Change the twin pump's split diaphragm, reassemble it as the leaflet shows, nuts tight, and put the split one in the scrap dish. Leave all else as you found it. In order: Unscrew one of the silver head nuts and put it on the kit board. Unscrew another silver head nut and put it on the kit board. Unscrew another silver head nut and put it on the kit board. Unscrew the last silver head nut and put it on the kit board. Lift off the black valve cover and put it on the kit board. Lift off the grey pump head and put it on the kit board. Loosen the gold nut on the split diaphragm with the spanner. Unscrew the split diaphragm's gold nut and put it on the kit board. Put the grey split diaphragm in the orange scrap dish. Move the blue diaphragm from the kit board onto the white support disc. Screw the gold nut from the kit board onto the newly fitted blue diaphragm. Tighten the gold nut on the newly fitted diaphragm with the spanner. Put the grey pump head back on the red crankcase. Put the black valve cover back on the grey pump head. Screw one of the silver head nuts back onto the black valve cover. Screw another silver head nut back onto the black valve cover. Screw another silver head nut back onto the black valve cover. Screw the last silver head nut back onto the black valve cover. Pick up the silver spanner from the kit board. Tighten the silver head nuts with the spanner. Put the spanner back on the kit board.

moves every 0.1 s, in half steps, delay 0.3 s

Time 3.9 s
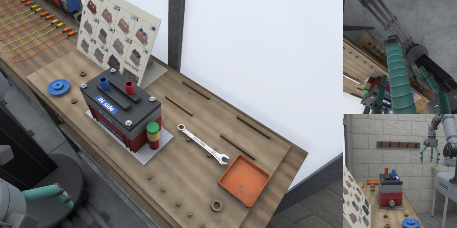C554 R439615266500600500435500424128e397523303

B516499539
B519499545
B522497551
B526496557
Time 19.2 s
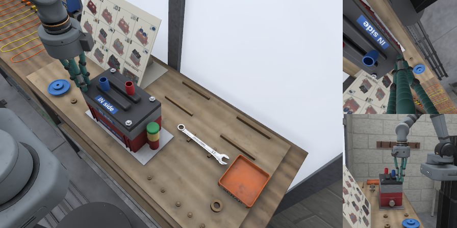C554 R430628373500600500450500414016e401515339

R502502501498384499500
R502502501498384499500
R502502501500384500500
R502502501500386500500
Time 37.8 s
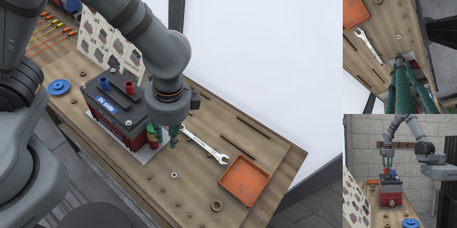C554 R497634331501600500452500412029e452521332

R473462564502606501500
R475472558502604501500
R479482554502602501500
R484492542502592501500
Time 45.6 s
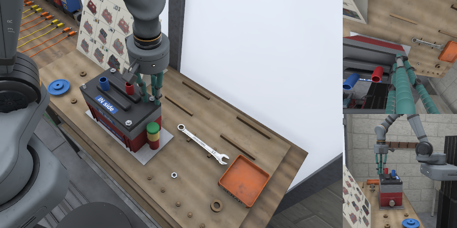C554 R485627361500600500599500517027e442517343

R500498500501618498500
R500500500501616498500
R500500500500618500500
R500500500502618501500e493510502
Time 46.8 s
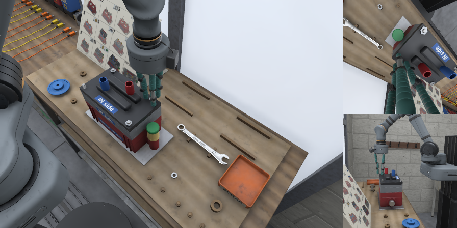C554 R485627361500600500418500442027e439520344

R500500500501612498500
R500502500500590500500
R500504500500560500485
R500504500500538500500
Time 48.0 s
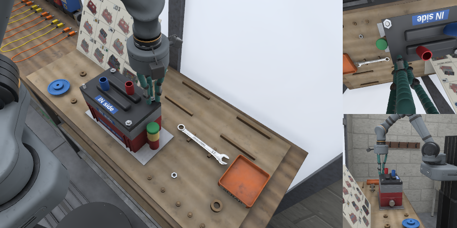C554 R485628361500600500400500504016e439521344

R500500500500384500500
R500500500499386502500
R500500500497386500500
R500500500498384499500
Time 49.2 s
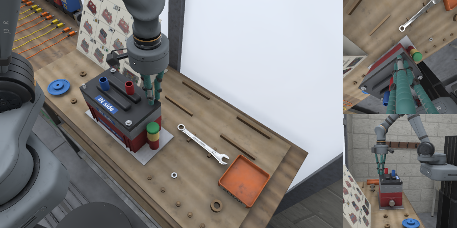C554 R485628361500600500586500449016e441518343

R500500500498384499500
R500500500500386500500e501500498
R500500500500386500500
R500500500498384499500
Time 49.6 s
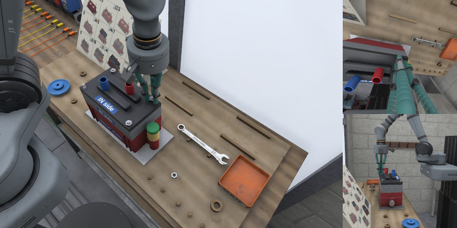C554 R485628361500600500594500534016e442517343

R500500500498392499500
R500500500500434500500
R500500500500476500500
hold
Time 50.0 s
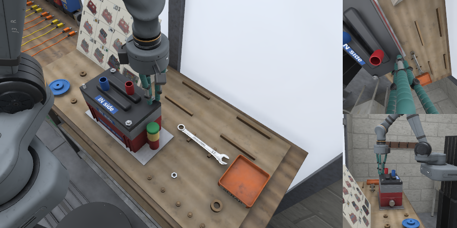C554 R485628361500600500535500594016e443516342

hold
R500500500500512500511
R500498500500528500500
R500496500500562500500
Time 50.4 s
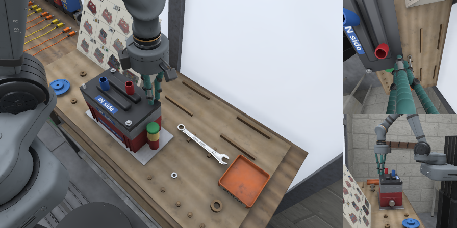C554 R485628361500600500516500599016e443516342

R501496498500598500500
R500498500500616500500
R500500500500618500500
R500500500500618500500
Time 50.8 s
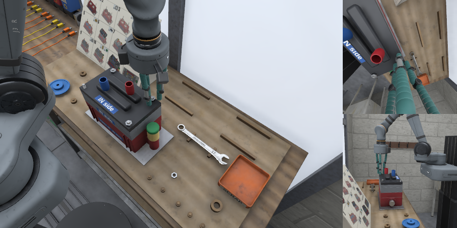C554 R485627361500600500548500587027e443516342

R500500500500618500500
R500500500501618498500
R500500500501618498500
R500500500502616501500
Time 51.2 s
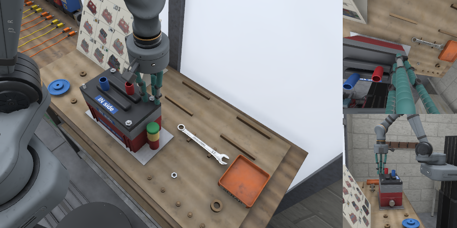C554 R485627361500600499599500516027e442517343

R500500500502616501500
R500500500500618500500e489508504
R500500500500618500500
R497500500501616498500
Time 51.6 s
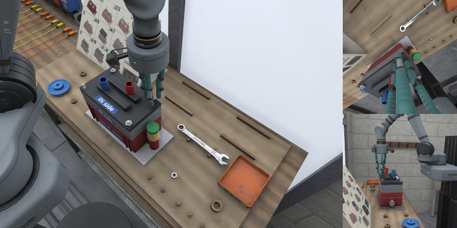C554 R485627361500600500574500433027e441518343

R502500501501616498500
R502500501500618500500
R500500500500618500500
R500500500500618500500
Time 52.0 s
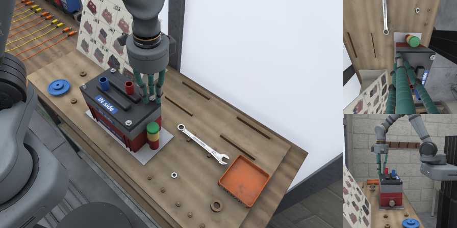C554 R485627361500600500494500400027e440519343

R500500500500618500500
R500500500501618498500
R500500500501616498500
R498500499500618500500
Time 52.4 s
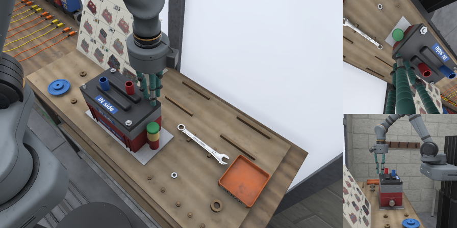C554 R485627361500600500418500443027e439520344

R500500500502614501500
R502502501500590500500
R500504500500562500485
R500504500500536500500
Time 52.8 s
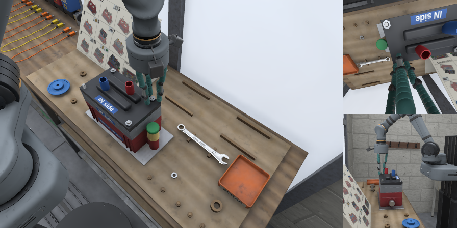C554 R485627361500600500404500528027e439520344

R500502500500512500500
R500500500500460500500
R500500500500410500500e500502500
R500500500500388500500
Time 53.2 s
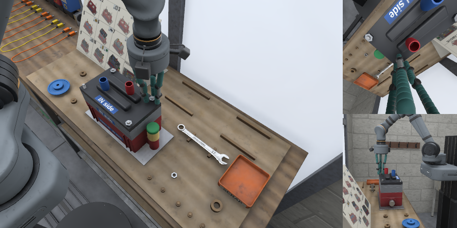C554 R485628361500600500423500564020e439521344

R500500500498384499500
R500500500498386499500
R500500500500386500500
R500500500500384500500
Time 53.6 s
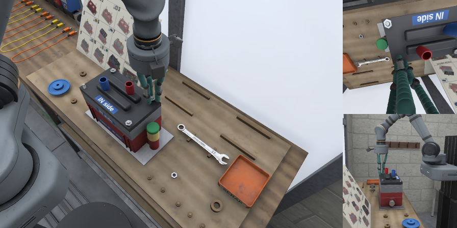C554 R485628361500600500400500503016e439521344

R500500500500384500500
R500500500500384500500
R500500500498384499500
R500500500498384499500e499504502
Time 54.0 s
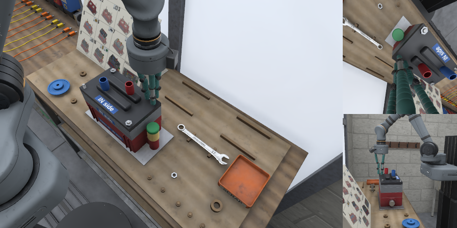C554 R485628361500600500433500425016e440520344

R500500500499386502500
R500500500498386499500
R500500500498384499500
R500500500499384502500
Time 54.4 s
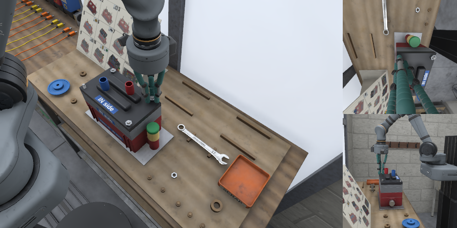C554 R485628361500600500515500401016e440519344

R500500500499386502500
R500500500498386499500
R500500500498384499500
R500500500497384500500
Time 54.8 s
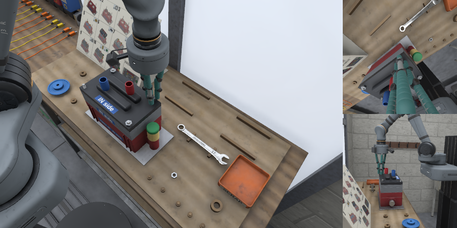C554 R485628361500600500586500449016e441518343

R500500500499386502500
R500500500500386500500
R500500500500384500500
R500500500498386499500
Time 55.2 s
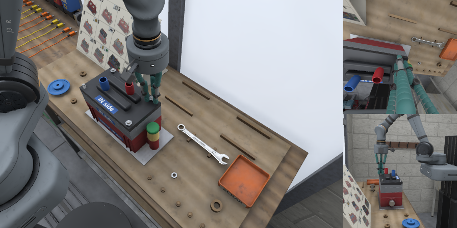C554 R485628361500600500594500533016e442517343

R500500500498392499500e500500500
R500500500500434500500
R500500500500476500500
hold
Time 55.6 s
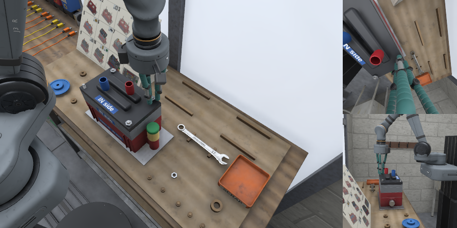C554 R485627361500600500535500594016e443516342

hold
R500500500500510500511
R500498500500528500500
R500496500500564500500
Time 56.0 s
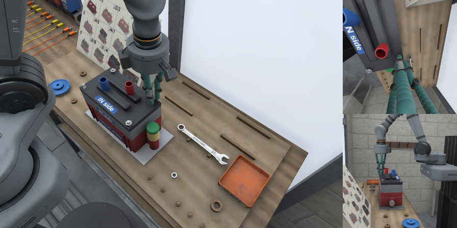C554 R485627361500600500516500599016e443516342

R500496500500598500500
R500498500500616500500
R500500500500618500500
R501500498500618500500
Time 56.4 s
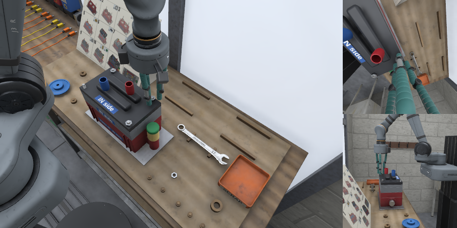C554 R485627361500600500549500587027e443516342

R500500500500616500500
R500500500503618500500
R500500500503618500500
R500500500500616500500
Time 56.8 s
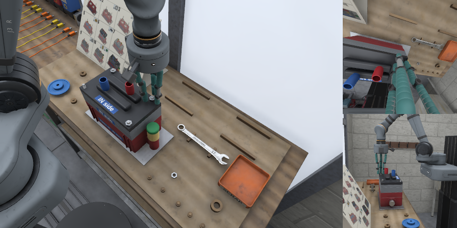C554 R485627361500600499599500517027e442517343

R500500500500616500500
R500500500500618500500
R500500500500618500500
R500500500500616500500e492510503
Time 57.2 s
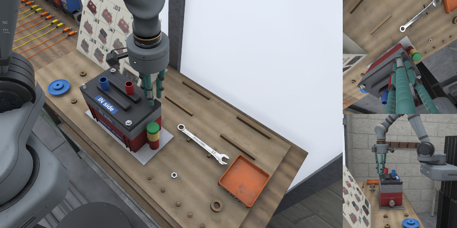C554 R485627361500600500574500433027e441518343

R500500500501618498500
R499498502501618498500
R500500500500618500500
R501500498500618500500
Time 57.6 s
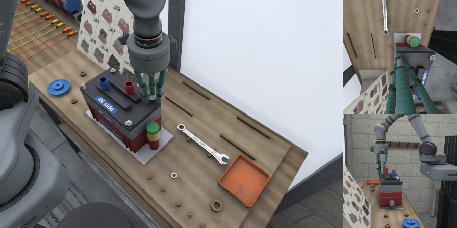C554 R485627361500600499494499400027e440519344

R500500500501616498500
R499500502501618498500
R500500500500618500500
R500500500502618501500
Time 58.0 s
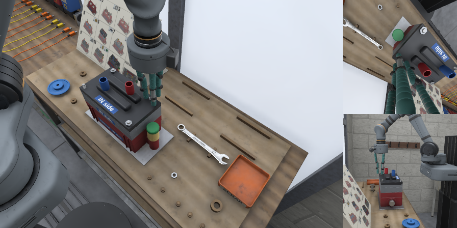C554 R485627361500600500418500443027e439520344

R502500501500614500500
R500502500500590500500
R500504500500564500485
R500504500500538500500
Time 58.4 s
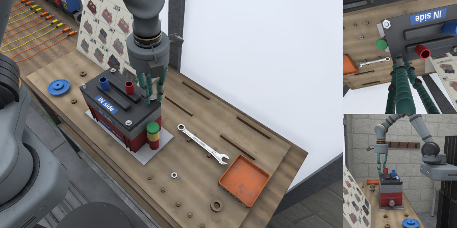C554 R485627361500600500404500528027e439520344

R500502500500512500500
R500500500500462500500
R500500500500414500500
R500500500498394499500
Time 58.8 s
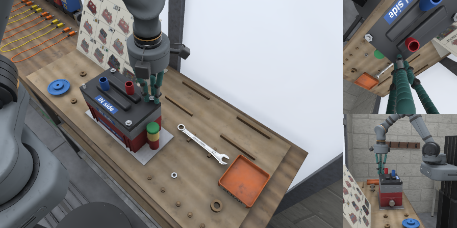C554 R485627361500600500424500565017e439521344

R500500500500392500500e496502499
R500500500500392500500
R500500500500392500500
R500500500500392500500
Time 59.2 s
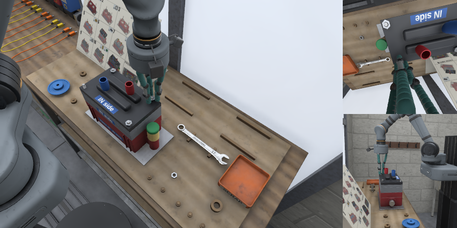C554 R485627361500600499400500508016e439520344

R500500500500392500500
R500500500500390500500
R500500500500392500500
R500500500498392499500
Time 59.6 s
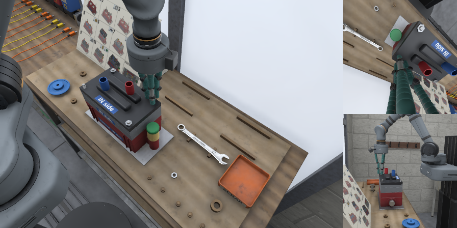C554 R485627361500600500426500432016e439520344

R500500500498392499500
R500500500500394500500
R500500500499392502500
R500500500497390500500
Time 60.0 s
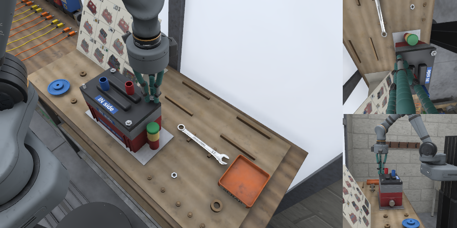C554 R485627361500600500501500400016e440519343

R500500500500390500500
R500500500500392500500
R500500500498392499500e499500502
R501500498498392499500
